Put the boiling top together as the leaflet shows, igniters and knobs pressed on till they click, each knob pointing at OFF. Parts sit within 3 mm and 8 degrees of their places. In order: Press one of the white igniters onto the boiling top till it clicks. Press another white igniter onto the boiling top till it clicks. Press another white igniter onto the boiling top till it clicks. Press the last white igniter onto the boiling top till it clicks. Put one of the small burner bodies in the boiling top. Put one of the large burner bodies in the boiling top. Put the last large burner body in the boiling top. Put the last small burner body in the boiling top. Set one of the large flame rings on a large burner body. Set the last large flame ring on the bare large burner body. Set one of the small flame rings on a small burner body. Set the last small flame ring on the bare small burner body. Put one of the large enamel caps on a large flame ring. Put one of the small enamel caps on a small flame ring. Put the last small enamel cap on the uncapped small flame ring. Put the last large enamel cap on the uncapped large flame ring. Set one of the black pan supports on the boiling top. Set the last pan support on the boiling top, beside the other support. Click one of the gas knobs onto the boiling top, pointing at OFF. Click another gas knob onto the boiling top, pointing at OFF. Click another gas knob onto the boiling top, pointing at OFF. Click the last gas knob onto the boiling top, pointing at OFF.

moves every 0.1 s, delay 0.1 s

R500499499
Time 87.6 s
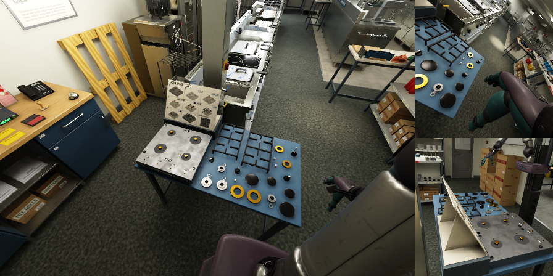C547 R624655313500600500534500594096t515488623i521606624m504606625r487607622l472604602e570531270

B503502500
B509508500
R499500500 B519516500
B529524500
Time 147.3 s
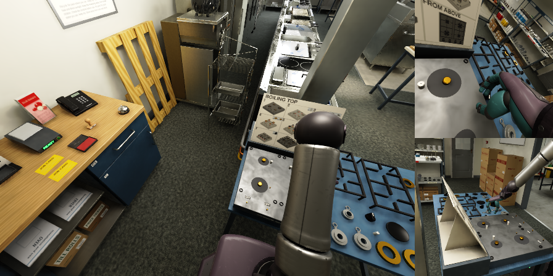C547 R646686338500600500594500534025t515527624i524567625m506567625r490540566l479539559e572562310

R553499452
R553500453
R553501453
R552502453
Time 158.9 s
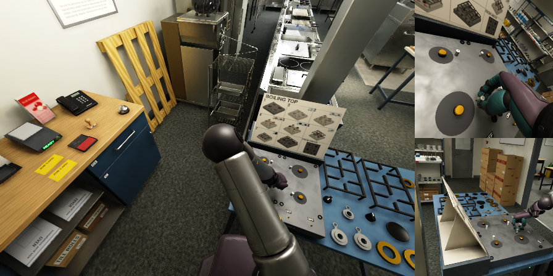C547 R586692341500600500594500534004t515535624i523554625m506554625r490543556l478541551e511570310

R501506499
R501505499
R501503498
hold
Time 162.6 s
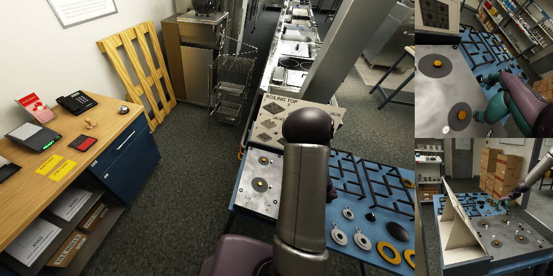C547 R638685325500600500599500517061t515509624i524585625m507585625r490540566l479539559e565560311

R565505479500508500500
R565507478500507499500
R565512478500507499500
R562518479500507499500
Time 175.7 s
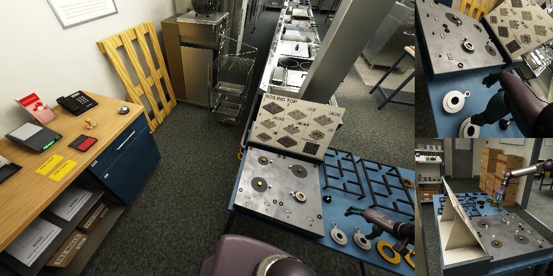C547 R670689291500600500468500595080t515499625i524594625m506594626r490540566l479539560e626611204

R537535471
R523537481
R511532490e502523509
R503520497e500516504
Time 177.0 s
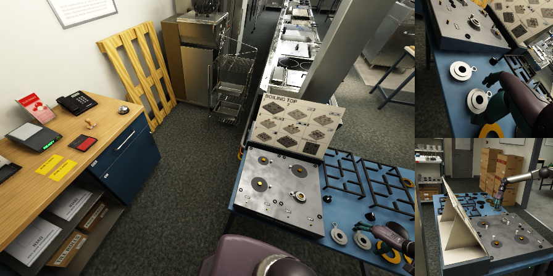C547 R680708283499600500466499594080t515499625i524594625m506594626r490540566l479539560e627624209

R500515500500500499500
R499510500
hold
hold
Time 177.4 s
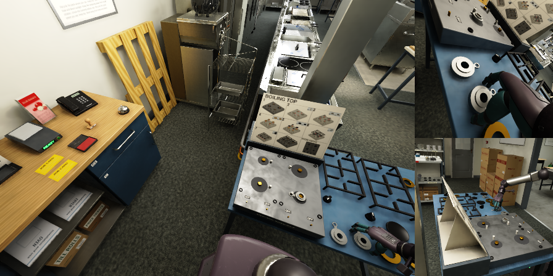C547 R680712283500600500466500594080t515499625i524594625m506594626r490540566l479539560e627626210

R499499500
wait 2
Rt500504500i500494500m500495500
hold
Ri500494500m500495500
Rt499503500i500494500m500495500
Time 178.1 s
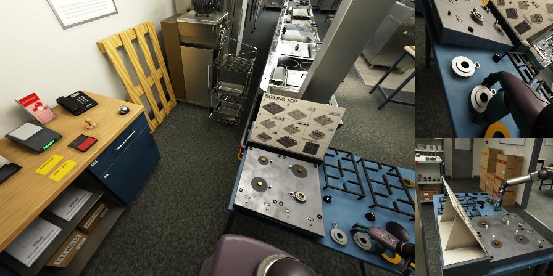C547 R680712283500600500466500594071t516503625i524588625m506589626r490540566l479539560e627626210

Rt499503500i500494500m500495500
Rt500503500i500494500m500495500
Rt500503500i500499500m500495500
Rt500498500i500501500m500495500
Rt500503500i500498500m500498499
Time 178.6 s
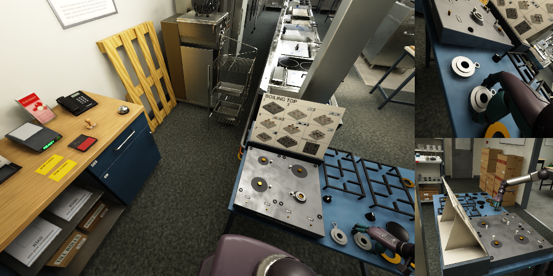C547 R680712283500600500466500594064t515505625i524584625m506583626r490540566l479539560e627626210

Rt501513500i499492500m500495499r500501498l500501498
Rt501524498i499488499m500491498r500500497l501500497
Rt501526498i499488499m500489498l501501497
R499494500t501526497i499487499m500487498r500500497l501501497
R499485501i499486498m500487497r500500497
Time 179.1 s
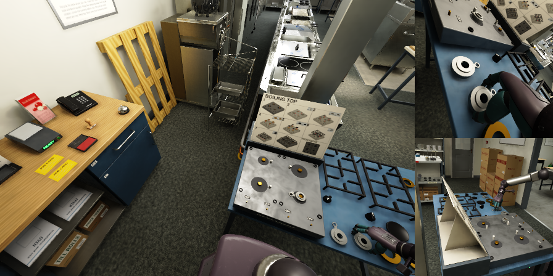C547 R680712283500600500466500594060t515507625i524582625m506582625r491540563l479539557e627626210

R495471503l500500498
R489457506500502500500r500500497l500500498e497473486
R478450512500506500500e493466478
R468450518500512500500t502526497i499487499r499500497l500501498e490461474
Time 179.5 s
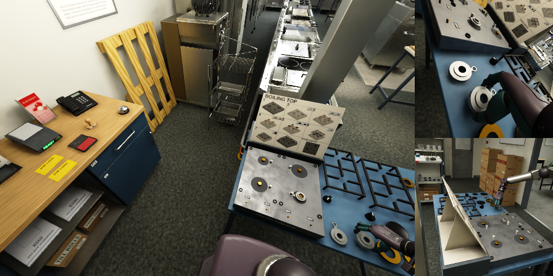C547 R678703284500600500467500594060t515507625i524581625m506582625r491540560l479540554e626619206

R459458523500517500500e487458474
R454466526500521500500
R451474527500523501500r500501499l500501498
R450480528501523501500
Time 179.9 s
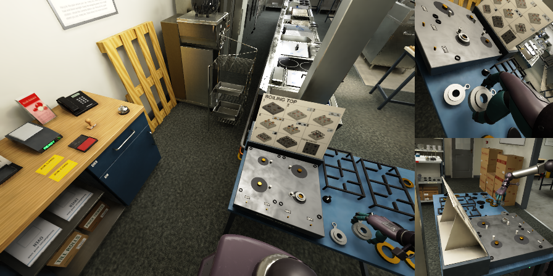C547 R666690292501600499486501599060t515507625i524581626m506582625r490540558l478541552e623604199

R449484529501524500500
R448488530500523500500r500502499
R448491530500523500500
R451494528500521501500
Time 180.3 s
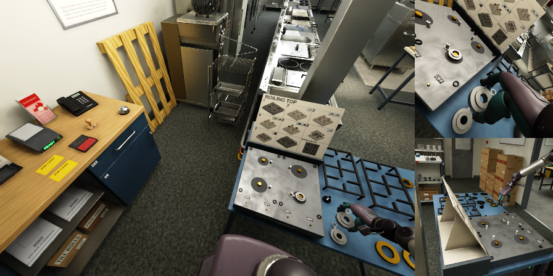C547 R649685302500600499514501599060t515507625i524581626m506582625r490542556l478542551e621578211

R454495526501520501500e477417607
R457495525501520500500e467433612
R458495526501520499500e461451605
R457495526500521499500e457465597
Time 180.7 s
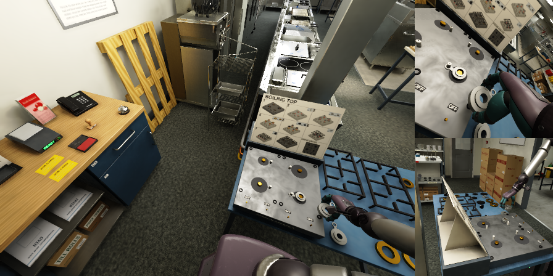C547 R633683310499600500537501593060t515507625i524581626m506582625r490543556l478542551e612553246

R455497527500522499500e454476589
R452498527500523499500e449483584
R450499528499523499500e444489577
R448499529499523499500
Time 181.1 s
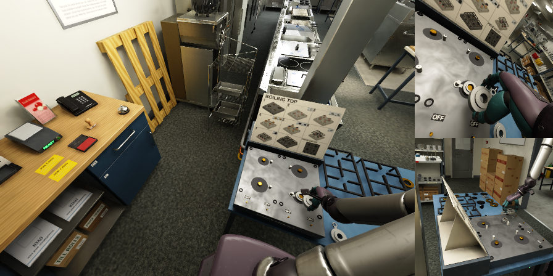C547 R618682319500600501559500581060t515507625i524581626m506582625r490543556l478542551e596546274

R447500529499523500500
R446501530500523500500
R447501530500523500500
R446502531500523500500e435505538
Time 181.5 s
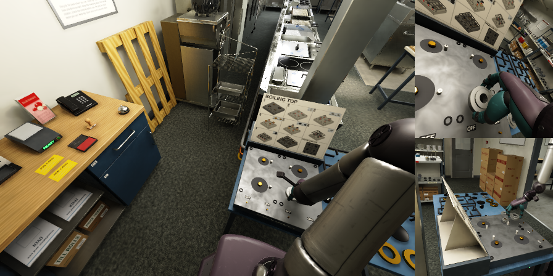C547 R601682329500600501579499561060t515507625i524581626m506582625r490543556l478542551e575545293

R445502532499523500500e442508531
R443505531499520501500
R443506530499515501500
R453511524500510501500
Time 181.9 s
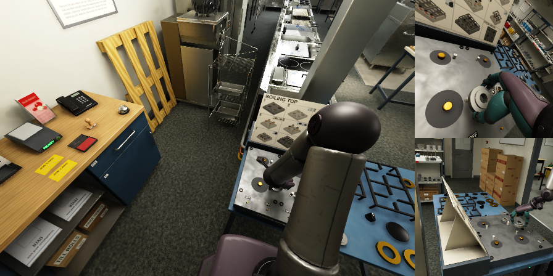C547 R583683340501600500592499540060t515507625i524581626m506582625r490543556l478542551e558548302

R469515516
R485515507
R495509502
R499502500500500500500
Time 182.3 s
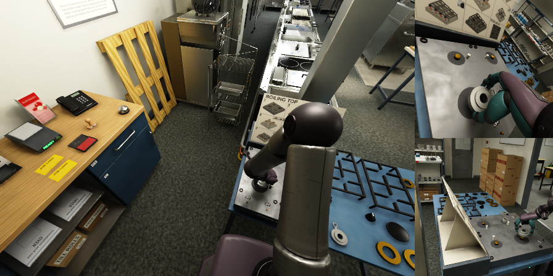C547 R572688345500600500594500534060t515507625i524581626m506582625r490543556l478542551e554553307

hold
hold
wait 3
R502499499
R502499498
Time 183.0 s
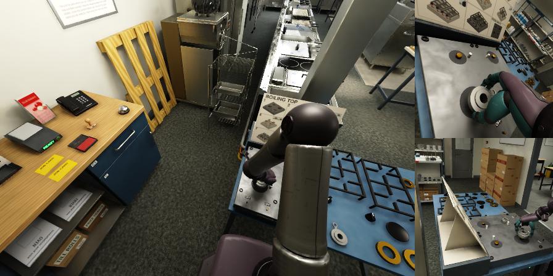C547 R572689346500600500594500534060t515507625i524581626m506582625r490543556l478542551e554553307

hold
hold
R501499499
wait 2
R502502499500501500500
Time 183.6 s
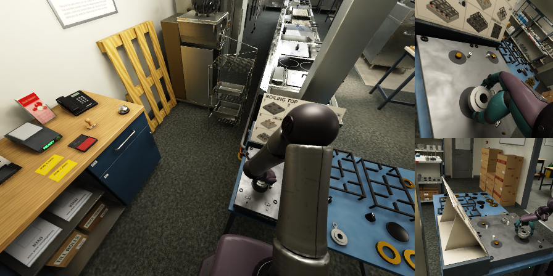C547 R573689345500600500594500534060t515507625i524581626m506582625r490543556l478542551e554553307

R504505500
hold
R503502500500501500500
hold
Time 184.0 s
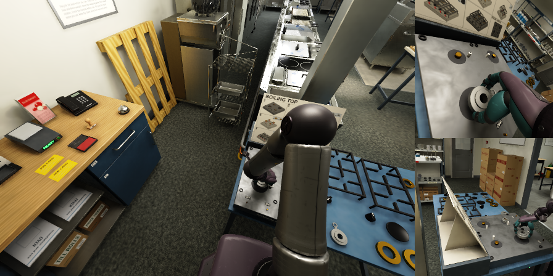C547 R573690346500600500594500533060t515507625i524581626m506582625r490543556l478542551e555555308

hold
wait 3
Ri498487498m500488498
hold
hold
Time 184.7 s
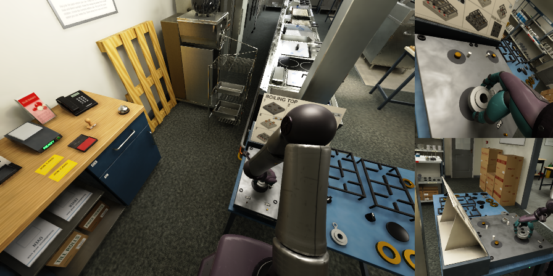C547 R574690346500600500595500532060t515507625i524581625m506582625r490543556l478542551e555555309

R500499498
R500500498
R499501498
R500503499
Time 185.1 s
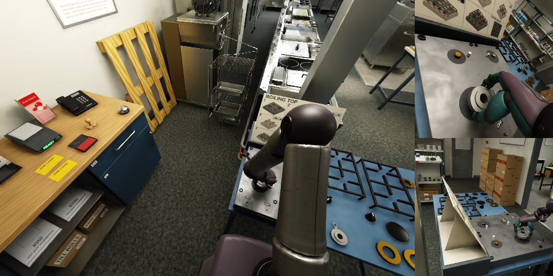C547 R573691346500600500595500532060t515507625i524581625m506582625r490543556l478542551e555555309

R500505499
R501506499
R501506499
R501505499
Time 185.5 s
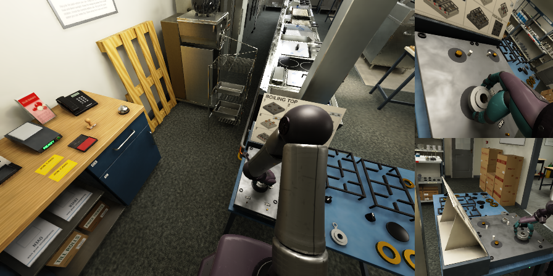C547 R573693346500600500595500532060t515507625i524581625m506582625r490543556l478542551e554557310

R500506499
R500506499
R500506499
R501505499
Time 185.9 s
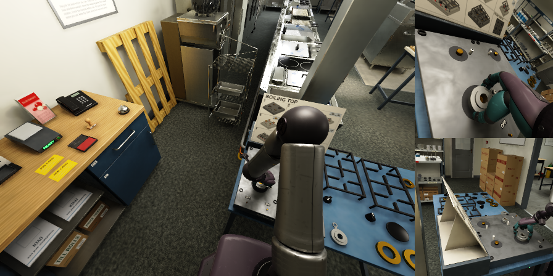C547 R573695346500600500595500532060t515507625i524581625m506582625r490543556l478542551e554559312

R501506498
R501506498
R500505498
hold
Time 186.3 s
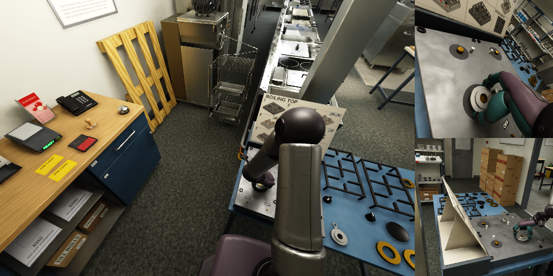C547 R573697346500600500595500532060t515507625i524581625m506582625r490543556l478542551e554560313

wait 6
Rt501513499i499493499m500494499
Rt500499500i500499500m500499500
Rt500498500i500502500m500502500
R501498499t500496500i500504500m500504500
R502490498t500491500i500513500m500513500r500499502l500499501
R506480495t500493500r500497503l501498505
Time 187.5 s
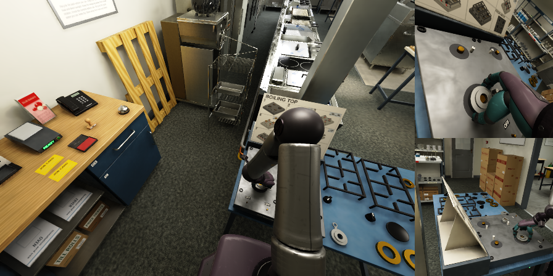C547 R573697346500600500595500532067t515503624i524585625m506585625r490543556l478542551e554560313

R518473486t500498500i500507500m500507500r500498506l500499504
R533472475r500499504l501498504
R546478466l500499504
R554485461r500500502l501499504
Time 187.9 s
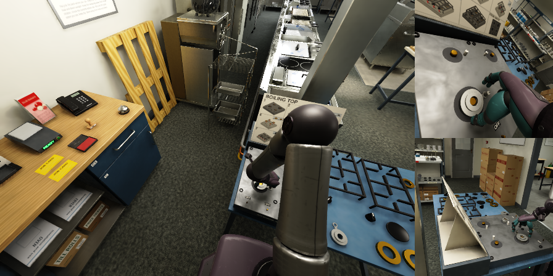C547 R580689341500600500595500532081t515499624i524595625m506595626r490540562l479539556e558551305

R556493458r500500502l500500503
R558497457500499500500r500500502
R558499457r500500502
R558499456r500500502
